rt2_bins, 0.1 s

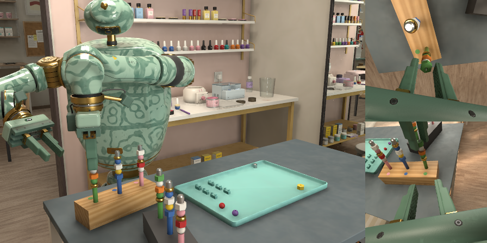R 602 -20 143, 39 77 -50, 89 -45 1, 30. L 662 102 145, -1 0 -100, 95 31 -1, 26. Base. Camera 1378 374 410, -97 -9 -23, -9 100 -1

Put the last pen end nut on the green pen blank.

0 128 128 128 128 128 128 186 128 128 128 128 128 128 183 128 128 128
